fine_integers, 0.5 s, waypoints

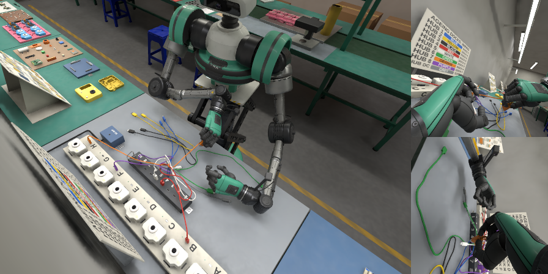R 362 112 105, 54 -35 -76, 67 73 14, 0, tips 17 34 107, 19 53 110, 6 45 63, -10 42 56, -22 42 51. L 428 207 106, -44 -88 -21, -72 48 -50, 15, tips 17 -26 106, 17 -68 108, 6 -43 74, -10 -40 66, -21 -39 59. Base. Camera 860 415 796, -58 -34 -74, -56 83 6
36223,11168,10531,9365,22588,-1629,0,1696,3407,10731,1909,5277,10973,626,4488,6250,-1008,4212,5604,-2187,4158,5056,42757,20668,10643,5483,-18576,11495,1461,1715,-2600,10645,1727,-6783,10755,640,-4338,7402,-1015,-4038,6601,-2116,-3924,5923,0,0,0

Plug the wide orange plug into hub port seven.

33610,6070,10290,9377,22564,-1686,59,2011,5616,9209,2402,3069,9082,627,4484,6236,-1056,4159,5670,-2111,4076,5115,42765,20652,10702,5483,-18580,11493,1506,1707,-2593,10593,1665,-6807,10822,568,-4326,7469,-1031,-4068,6516,-2081,-3928,5935,19,0,0
